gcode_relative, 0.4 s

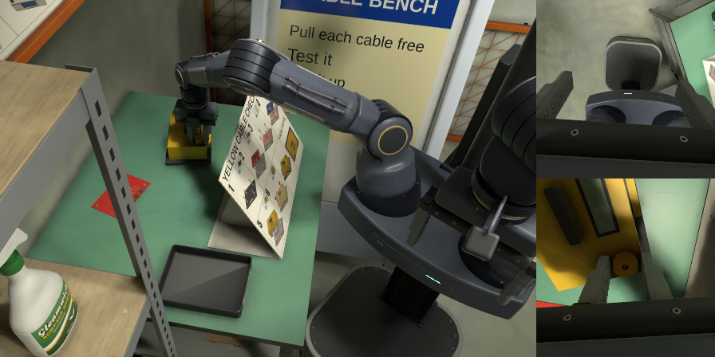R 208 -665 81, 0 0 -100, -57 82 0, 32. L 437 90 510, 0 0 -100, 0 -100 0, 110. Base. Camera 828 98 987, -52 -42 -74, -66 75 4

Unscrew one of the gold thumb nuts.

T1 G91 G1 X0.0 Y0.6 Z0.1 A-0.1 B-0.2 C-47.9 S32.0
